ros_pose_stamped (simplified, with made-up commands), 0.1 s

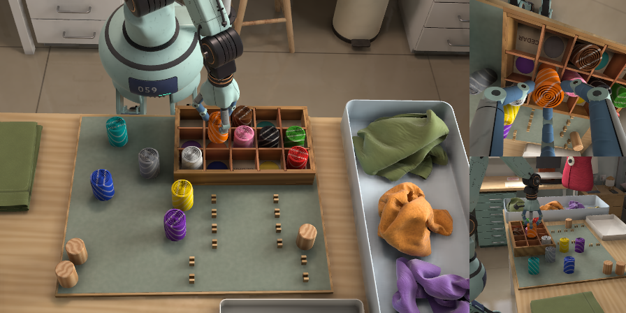R 328 176 968, 0 0 -100, 29 96 0, 47, tips 0 -31 146, 27 16 146, -27 16 146. Base. Camera 1337 86 2206, -58 8 -81, 7 100 5
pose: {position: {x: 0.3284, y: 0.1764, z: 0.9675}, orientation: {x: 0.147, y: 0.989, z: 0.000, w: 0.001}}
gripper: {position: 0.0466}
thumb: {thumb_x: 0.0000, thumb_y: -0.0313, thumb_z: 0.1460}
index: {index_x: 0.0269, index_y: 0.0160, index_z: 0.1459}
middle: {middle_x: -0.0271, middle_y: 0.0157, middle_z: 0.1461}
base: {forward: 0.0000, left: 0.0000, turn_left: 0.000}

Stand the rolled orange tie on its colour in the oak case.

pose: {position: {x: 0.3284, y: 0.1738, z: 0.9414}, orientation: {x: 0.147, y: 0.989, z: 0.000, w: 0.000}}
gripper: {position: 0.0319}
thumb: {thumb_x: 0.0000, thumb_y: -0.0189, thumb_z: 0.1419}
index: {index_x: 0.0111, index_y: 0.0072, index_z: 0.1396}
middle: {middle_x: -0.0112, middle_y: 0.0066, middle_z: 0.1398}
base: {forward: -0.0001, left: -0.0001, turn_left: 0.000}
